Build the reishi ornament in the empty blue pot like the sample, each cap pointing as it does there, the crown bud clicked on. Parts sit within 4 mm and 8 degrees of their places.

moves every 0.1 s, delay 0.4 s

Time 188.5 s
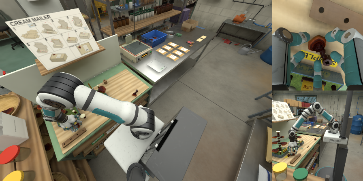C555 R374700303503600502401503486057t500463647i535489647m521530647r478530647l465489647e442563294

R501511501
R501514500500500501500t500502500i498501500m499499500l502501500
R501513500t500505500i495502500m497496500r502496500l505502500
R502508500t500508500i493503500m495494500r504494500l508503500
Rt500511500i490503500m494491500r506492500l510503500
R501500500t500511500i489503500m493491500r507491500l511503500
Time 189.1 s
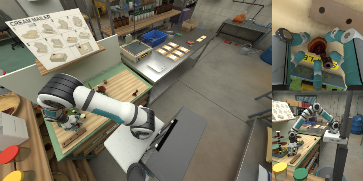C555 R374705304502600502401503486055t500464647i534489647m521529647r479529647l466489647e440566294

Rt500505500i493502500m496494500r506491500l506502500
Rt500505500i500500499m499499500r501500500l500500499
Rt500502498i494502496m497496497r503497497l506502496
Rt500504497i490504495m494493495r505495495l510503495
hold
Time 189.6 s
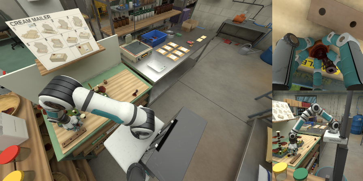C555 R373707304502600502401502486033t500478647i526491648m515521648r485520647l475492648e439567294

hold
Rt500502499i490504496m494493496r505496497l509504496
Rt500503499i489504495m494492495r506495497l511504495
R502498500i488505495m493491495r506494497l512504495
Rt500503499i487505494r507494496l513504494
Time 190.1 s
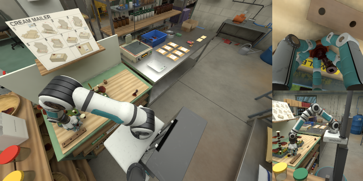C555 R374707304502600502401502486027t500482644i524491646m515519646r485517645l477492646e439567294

Rm492491495
Rl513505494
hold
hold
R501494500
